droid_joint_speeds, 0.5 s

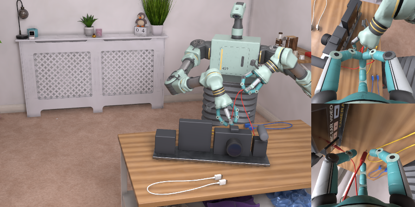R joints 68 13 -57 88 109 -109 -93, 539 44 110, 5 43 -90, -97 -19 -14, 37, tips 0 -26 147, 23 13 147, -23 13 147. L joints 72 36 -41 106 -122 103 -85, 528 88 277, 24 -66 -71, -50 -71 50, 0, tips 0 6 134, 7 -5 133, -7 -5 134. Torso joints 249. Base. Camera 2249 135 854, -90 -25 -36, -27 96 2

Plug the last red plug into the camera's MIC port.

[0.02, 0.00, -0.02, -0.02, 0.06, -0.02, 0.03, 0.87, 0.000, 0.019, 0.000, -0.016, -0.011, 0.002, 0.017, -0.010, 0.001, 0.00, 0.00, 0.00, 0.00, 0.00, 0.00, 0.00, 0.97, 0.000, 0.000, 0.000, 0.000, 0.000, 0.000, 0.000, 0.000, 0.000, 0.000, 0.000, 0.000, 0.000]
